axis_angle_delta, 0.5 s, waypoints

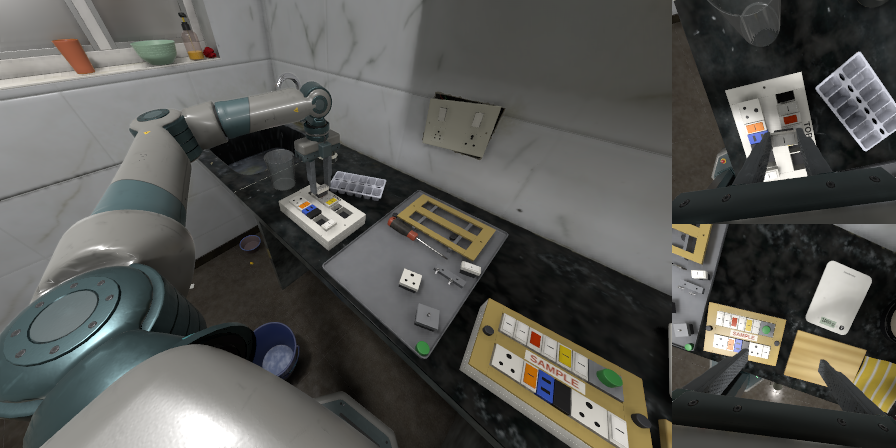R 440 -382 1090, 0 0 -100, 0 -100 0, 128. L 605 423 952, -1 -1 -100, 95 -30 0, 45. Base. Camera 123 45 1388, 59 39 -71, 55 -84 0

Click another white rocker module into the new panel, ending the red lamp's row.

right position: 0.0 0.0 0.0
left position: 3.4 6.7 -1.5; rotation: 0.07 -0.03 1.00 5.0; gripper: 3.5
base: 0.0 0.0 0.0
